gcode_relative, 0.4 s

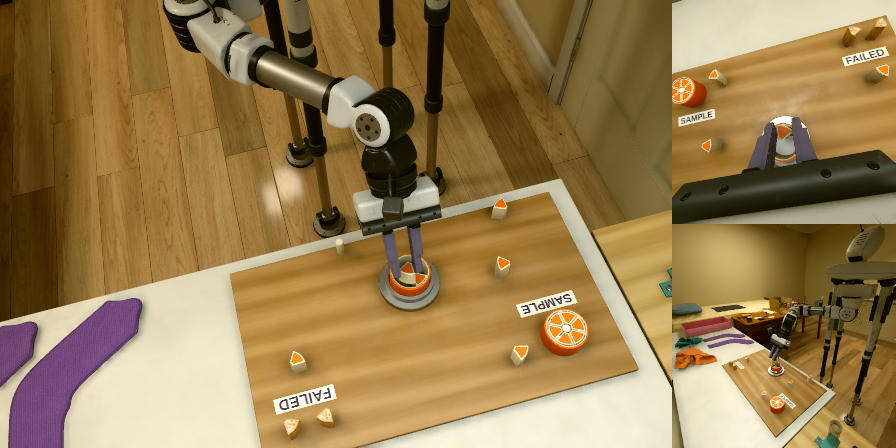R 747 -212 107, 54 -9 -84, -15 -99 1, 21. Camera 1145 -407 963, -50 13 -85, 37 92 -8

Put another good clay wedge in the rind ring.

G91 G1 X0.3 Y-0.8 Z-14.6 A0.0 B0.0 C0.0 S20.4
